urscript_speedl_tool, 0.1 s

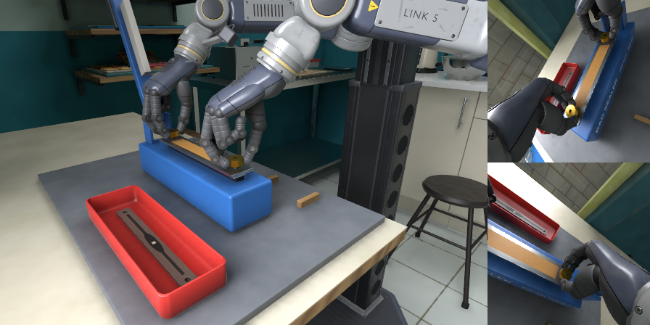R -144 170 597, 1 100 0, -80 0 -59, 17, tips 14 30 124, 24 62 125, 6 62 125, -10 40 60, -21 39 54. L -14 171 443, 1 100 0, 100 -1 5, 17, tips 16 -31 124, 24 -62 126, 7 -63 125, -10 -41 59, -21 -40 54. Base. Camera 286, -1 38 93, 100 1 0

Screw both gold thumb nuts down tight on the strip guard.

speedl(in_tool([0.000, -0.001, 0.006, 0.01, 0.03, 1.46]), a=5) # right
rq_move(249) # right
set_thumb([0.000, 0.000, 0.000]) # right
set_index([0.000, 0.000, 0.000]) # right
set_middle([0.000, 0.000, 0.000]) # right
set_ring([0.000, 0.000, 0.000]) # right
set_little([0.000, 0.000, 0.000]) # right
speedl(in_tool([-0.001, -0.005, 0.000, 0.03, 0.02, 1.45]), a=5) # left
rq_move(248) # left
set_thumb([0.000, 0.000, 0.000]) # left
set_index([-0.003, 0.012, -0.009]) # left
set_middle([0.000, 0.000, 0.000]) # left
set_ring([0.001, -0.001, -0.014]) # left
set_little([-0.004, -0.010, -0.013]) # left
set_base([0.000, 0.000, 0.00])
